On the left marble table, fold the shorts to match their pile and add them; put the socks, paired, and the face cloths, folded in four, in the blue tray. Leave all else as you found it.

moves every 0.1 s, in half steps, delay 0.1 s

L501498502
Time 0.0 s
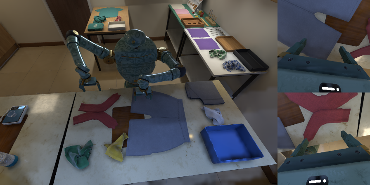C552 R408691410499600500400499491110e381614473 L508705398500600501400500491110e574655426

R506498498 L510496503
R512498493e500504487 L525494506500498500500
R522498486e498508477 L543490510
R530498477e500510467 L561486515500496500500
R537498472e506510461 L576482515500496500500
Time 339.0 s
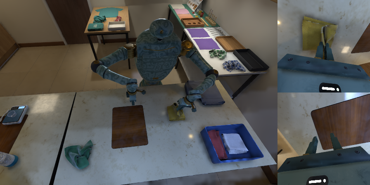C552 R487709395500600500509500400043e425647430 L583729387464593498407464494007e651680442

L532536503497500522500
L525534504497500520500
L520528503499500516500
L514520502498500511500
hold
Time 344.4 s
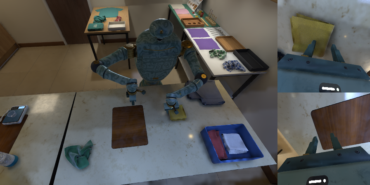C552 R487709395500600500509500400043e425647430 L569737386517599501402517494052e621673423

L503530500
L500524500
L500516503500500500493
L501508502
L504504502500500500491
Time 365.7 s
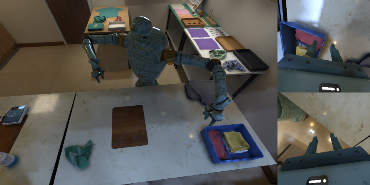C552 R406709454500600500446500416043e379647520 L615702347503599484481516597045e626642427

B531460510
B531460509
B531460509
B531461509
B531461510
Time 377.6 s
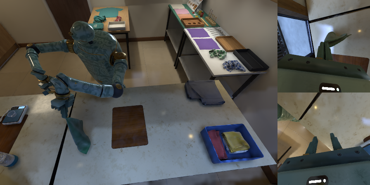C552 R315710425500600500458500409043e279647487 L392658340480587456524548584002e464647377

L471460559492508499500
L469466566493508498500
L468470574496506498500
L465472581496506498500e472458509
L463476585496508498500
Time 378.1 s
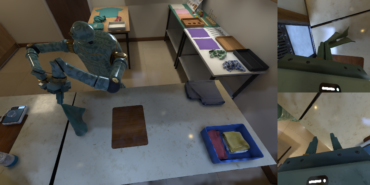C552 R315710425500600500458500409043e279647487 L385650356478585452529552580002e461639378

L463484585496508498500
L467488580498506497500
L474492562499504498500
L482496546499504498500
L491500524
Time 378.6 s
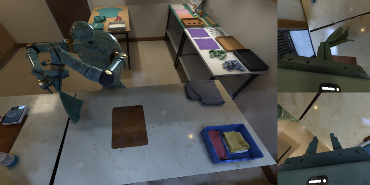C552 R315710425500600500458500409043e280647487 L377647376477584451535554577002e453628381

L497498510
hold
hold
hold
hold
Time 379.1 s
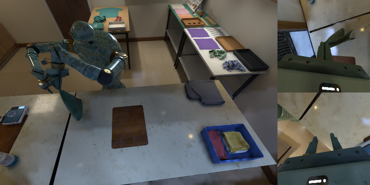C552 R315710425500600500458500409043e280647487 L376647378477584451535554576002e452626382

hold
B499503502
B496508505
L504498499498500501500 B493513510
L506498501 B490519514
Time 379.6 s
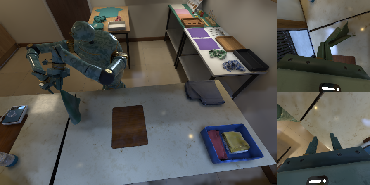C552 R318710424500600500458500409043e281647486 L379647377478584451535554577002e454626382

B488524517
B485529520
B483534524
B481538527
B479542530
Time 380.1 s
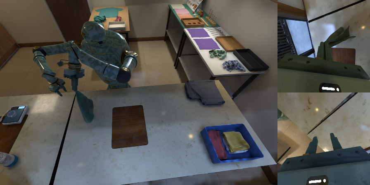C552 R344710417500600500466500406043e303647474 L409647375482584448528555579002e485626387

B476545533
B474548535
B474550536
B473552537
B472553538
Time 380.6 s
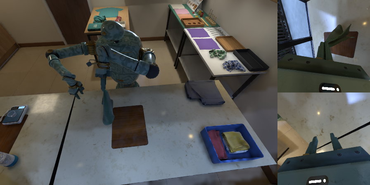C552 R381709410500600500478500403043e330647464 L450647376488584447519555582002e519626395

B472554538
B472554539
B472553538
B472551537
B473550536
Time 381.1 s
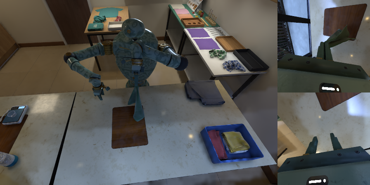C552 R431710408500600500493500400043e376647453 L505647386496584446506555584002e575626417

B475548534
B477545532
B478542530
B481538527
B483534524
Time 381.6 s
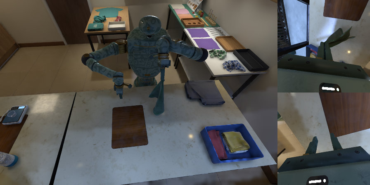C552 R466710411500600500504500400043e403647450 L542647397502584445497555584002e604626434

B485529521
B488524517
B491518513
B493513510
B496508506
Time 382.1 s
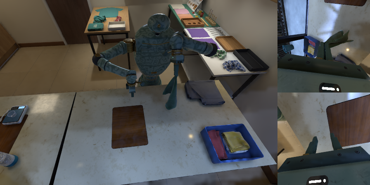C552 R486709415500600500510500401043e423647450 L563647406506584446491555583002e625626448

hold
hold
hold
hold
hold
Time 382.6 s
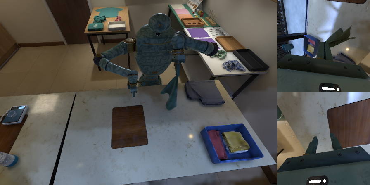C552 R488710416500600500511500401043e426647450 L565647407506584446491555583002e628626450

hold
hold
hold
hold
hold
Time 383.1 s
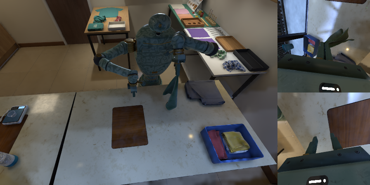C552 R488710416500600500511500401043e426647450 L565647407506584446491555583002e628626450

hold
hold
hold
hold
hold
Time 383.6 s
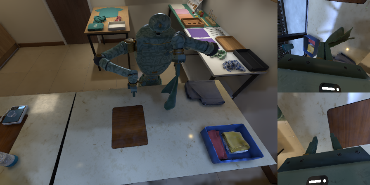C552 R488710416500600500511500401043e426647450 L565647407506584446491555583002e628626450

hold
hold
hold
hold
hold
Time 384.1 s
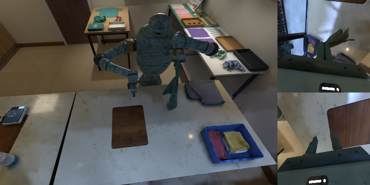C552 R488710416500600500511500401043e426647450 L565647407506584446491555583002e628626450

hold
hold
hold
hold
hold
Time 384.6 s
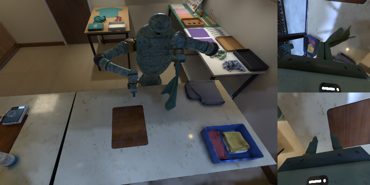C552 R488710416500600500511500401043e426647450 L565647407506584446491555583002e628626450

hold
hold
hold
hold
hold
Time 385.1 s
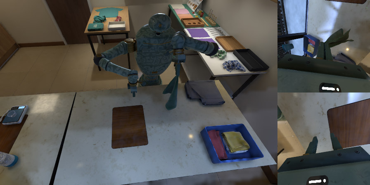C552 R488710416500600500511500401043e426647450 L565647407506584446491555583002e628626450

hold
hold
hold
hold
hold
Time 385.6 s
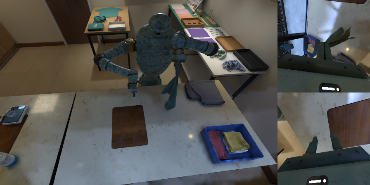C552 R488710416500600500511500401043e426647450 L565647407506584446491555583002e628626450

hold
hold
hold
hold
hold
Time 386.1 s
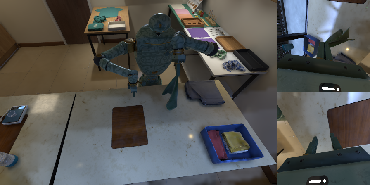C552 R488710416500600500511500401043e426647450 L565647407506584446491555583002e628626450

hold
hold
hold
hold
hold
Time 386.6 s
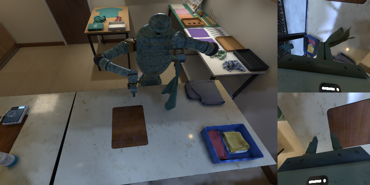C552 R488710416500600500511500401043e426647450 L565647407506584446491555583002e628626450

hold
hold
hold
hold
hold
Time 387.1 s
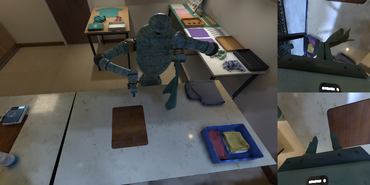C552 R488710416500600500511500401043e426647450 L565647407506584446491555583002e628626450

hold
hold
hold
hold
hold
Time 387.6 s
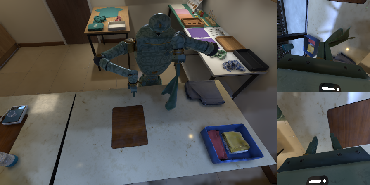C552 R488710416500600500511500401043e426647450 L565647407506584446491555583002e628626450

hold
R507496500501500494500
R515492496502498489500
R524488495503498480500
R532486493504498475500
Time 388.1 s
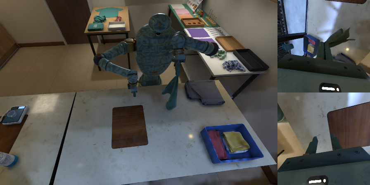C552 R490708415506600501512500401043e426647450 L565647407506584446491555583002e628626450

R541486494504496469500
R549484496505496466500
R554482495506498465500
R558482494506498465497
R561484495505496464500
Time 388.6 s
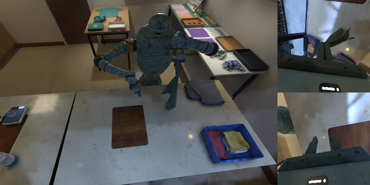C552 R504704413537593507515501401040e425652450 L565647407506584446491555583002e628626450

R562486496505496464500
R566488498506496465500
R572488499506496465500
R577486500506496465500
R580486500505496466500e528528481
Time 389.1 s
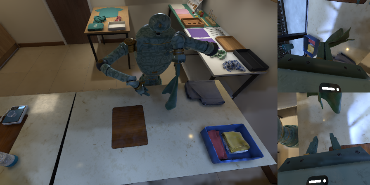C552 R523700412564576514519501402040e430660446 L565647407506584446491555583002e628626450

R578488501506496468500e530528480
R571490502506496471500
R557492503503498478500
R541494502501498484500
R522496503501500492500
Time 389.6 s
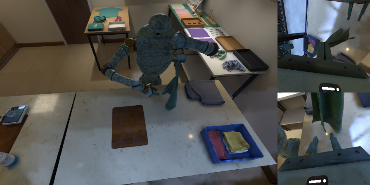C552 R538698411578560518522500403040e436666442 L565647407506584446491555583002e628626450

hold
hold
hold
hold
hold
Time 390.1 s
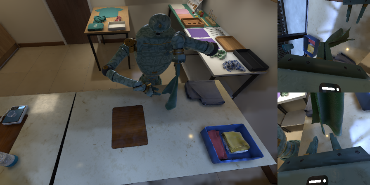C552 R540698411580558518522500403040e438668442 L565647407506584446491555583002e628626450

hold
hold
hold
hold
R512508503
R525518506
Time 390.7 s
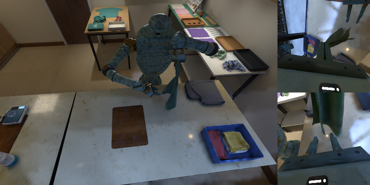C552 R541699411580558518522500403040e438668442 L565647407506584446491555583002e628626450

R533524510
R537526512
R537526512
R532524509499500498496
R523516508
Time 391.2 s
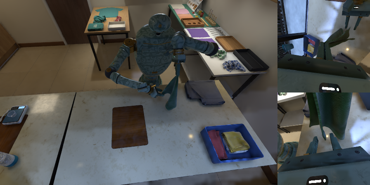C552 R550706414580558519522500403035e444673439 L565647407506584446491555583002e628626450

R515510506
hold
hold
hold
R500498500500500500486
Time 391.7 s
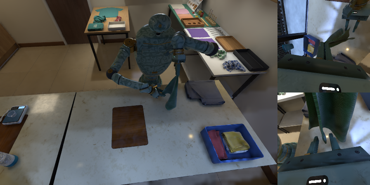C552 R552707414580557518522500403036e446674439 L565647407506584446491555583002e628626450

hold
hold
hold
R500500503500500500488
hold
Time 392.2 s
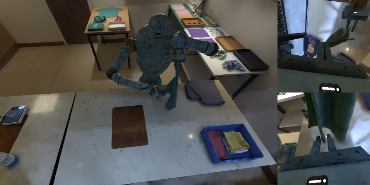C552 R552707414580557518523500403009e446674439 L565647407506584446491555583002e628626450

hold
R500498500
R500498500500500500495
R500498500500500500495
hold
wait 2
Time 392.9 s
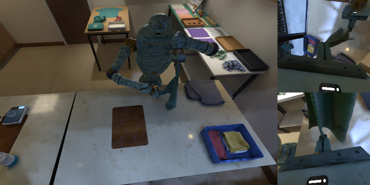C552 R552707414580557519522500403003e446674439 L565647407506584446491555583002e628626450

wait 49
R492492496498502504500 L504500499
R484482489493504508500 L510502497503500500500
R477472482491506512500e486458498 L515506494506500501500
R470466477489506516500e485450496 L520508490507500502500
R467460472486508518500e486446498 L524510489507500502500
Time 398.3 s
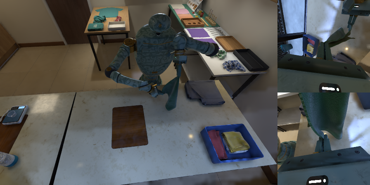C552 R548703411577563513519497402003e444669439 L567648406506585448491552585002e629627450

R467460470484510519500e489446498 L526512488507500502500
R472458469484510519500 L526510488508500501500
R476460471486510521500 L526512488508500501500
R480460473487510522500 L526512488506502501500
R482462476487508522500 L526512488506502501500
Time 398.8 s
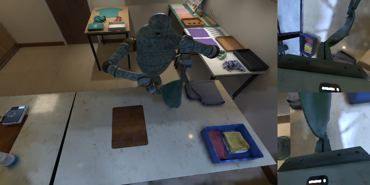C552 R541693403564577498512487402003e442655438 L574651402504589454490546588002e633632451

R484464475487508522500 L526510488507500500500
R484466475487508522500 L524510489507500500500
R486466475485508524500 L524512489507500500500
R488464477485508524500 L525514486506500501500
R490464477487510522500 L525512486506500501500
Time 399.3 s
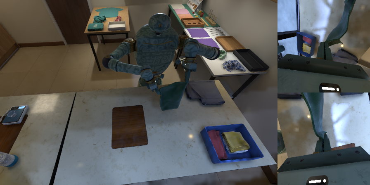C552 R536683397546587484509477403003e446642436 L581655398504592460491540591002e636635451

R492464476488510524500 L523514488506502501500
R494462475491508524500 L522516486507502500500
R496460475494506525500 L522516483506500501500
R498460477495506526500 L522518483506500501500
R498460477495508526500 L522520483504500499500e499524496
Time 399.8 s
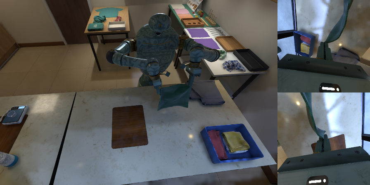C552 R534673389522594473508471405003e458627435 L588660393503594466492534593002e638641451

R499462478494508525500 L521520484504500499500
R500466480494506522500 L516518485504500499500
R501472484495504516500 L513512488503500500500
R500480490498504511500 L508508491503498500500
R499488496499502506500 L503504498
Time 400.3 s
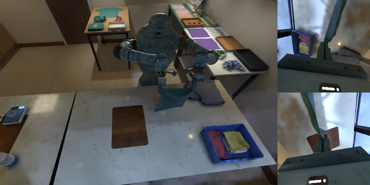C552 R534665384504595470508470405003e470619436 L592664389503595469491531595002e637645450

L500502500
hold
hold
hold
hold
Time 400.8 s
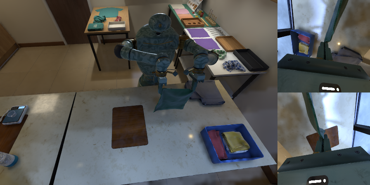C552 R534664384503595470509470405003e471619436 L592665389503595469491531595002e637645450

L500498503
hold
hold
hold
hold
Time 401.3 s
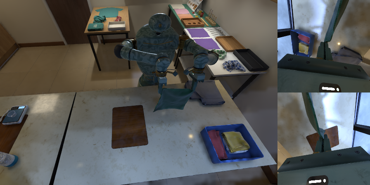C552 R534664384503595470509469405003e471619436 L592664389503595469491531595002e637645450

hold
hold
hold
hold
hold
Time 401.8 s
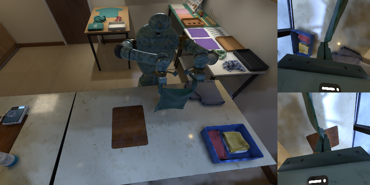C552 R534664384503595470509469405003e471619436 L592664389503595469491531595002e637645450

hold
R500502487497500500500 L502500489498500504500
R501506472496500501500 L504504472496500508500
R504512455494500499500 L506512455494500512500
R505516444492500499500 L511516444491500514500
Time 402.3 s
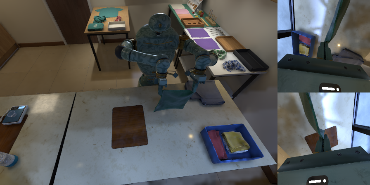C552 R535666378503594467508467406003e473622434 L593666384498594467489532594002e636649449

R504520442492500499500 L510522440489500518500
R503524443490500500500e523522490 L510526443487498520500e495528496
R504530452490500500500 L509530451487498520500e492550499
R502534463489500498500 L507532462487498520500
R501540472492500499500 L504542469490498517500
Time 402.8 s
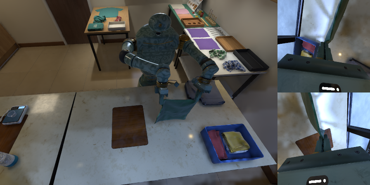C552 R535672365503592461508461408003e478627432 L595672371483590459483538591002e633657448

R499542476494500499500 L505542476491498514500
R502546486494498499500 L503546488494498512500
R500546497 L500546497496498511500
R498546514 L498546514500500507500
R496544531502500499500 L497546532
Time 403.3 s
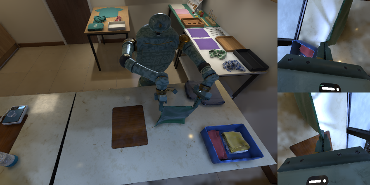C552 R535686362504590457508457410003e477636430 L595686367473585455477540589002e635672452

R494542549503500500500 L494544549503502500500
R493542560504500499500e468500501 L493542560506502501500
R493542565504500499500e468496504 L493542565
R493542565506500501500 L495544564506502501500
R494542562507500502500 L495544561507502500500
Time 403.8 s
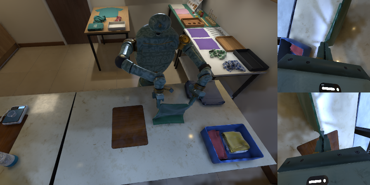C552 R534697375504592460508460409003e470636430 L594697381472586457478538590002e642680459

R493544558508500501500 L495544556508502501500
R493546555510500500500 L495546556508504501500
R493544555510500500500 L493544555508504501500
R493544555510500500500 L493544555510502500500
R495544554511500502500 L495544554511502502500
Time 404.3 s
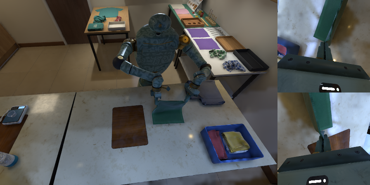C552 R533710392503595468508467406003e465640430 L593710397471589464480531593002e650687470

R495542551511500502500 L495542551511504502500
R496538548510500503500 L497540547511504502500
R494534542508500501500 L496536541510504500500
R495530536510500500500 L496530535510504500500e503516518
R498522527510500500500 L498522527508502501500
